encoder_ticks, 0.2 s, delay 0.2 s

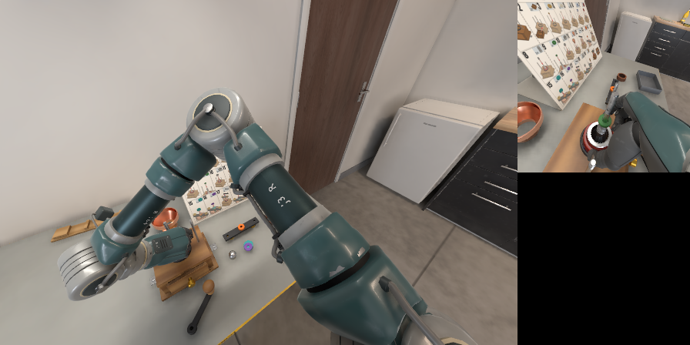R joints 112 1 -123 106 -91 95 17, 482 -2 116, 41 -2 -91, -2 -100 1, 38, tips 15 10 124, 15 83 125, 6 44 74, -10 41 63, -22 40 58. Torso joints 612. Base. Camera 126 -50 586, 66 -44 -61, -56 -83 0
3322,2064,646,3252,1013,3134,2238,38,15,10,124,15,83,125,6,44,74,-10,41,63,-22,40,58,612,0,0,2048

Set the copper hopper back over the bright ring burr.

3408,2103,704,3265,1063,3171,2146,38,15,10,124,15,83,125,6,44,74,-10,40,65,-21,40,59,612,0,0,2048
